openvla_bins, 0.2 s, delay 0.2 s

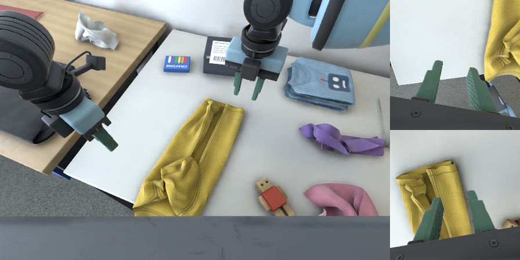R 126 -94 472, 4 54 84, 91 33 -26, 35. L -191 20 405, 13 56 82, 78 45 -43, 35. Base. Head 0 58. Camera 1253, 0 -52 -85

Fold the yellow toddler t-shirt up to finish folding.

129 128 129 128 119 118 80 134 121 133 128 135 137 81 128 128 128 128 128
